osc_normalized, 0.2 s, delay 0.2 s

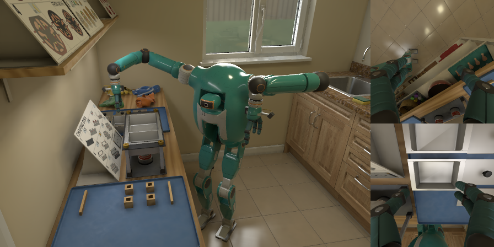R 382 -514 162, 1 1 -100, -69 -72 -1, 92, tips 0 -55 146, 12 54 146, -12 54 147. L 359 342 204, 1 1 -100, 100 1 1, 100, tips 0 59 145, 12 -58 147, -12 -58 147. Base. Camera 1388 708 775, -73 -52 -43, -58 82 -1

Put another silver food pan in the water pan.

[-0.002, -0.008, -0.123, 0.006, -0.009, -0.014, -0.46, 0.000, 0.000, 0.000, 0.000, 0.000, 0.000, 0.000, 0.000, 0.000, 0.000, 0.000, 0.000, 0.000, 0.000, 0.000, -0.59, 0.000, 0.000, 0.000, 0.000, 0.000, 0.000, 0.000, 0.000, 0.000, 0.000, 0.000, 0.000]
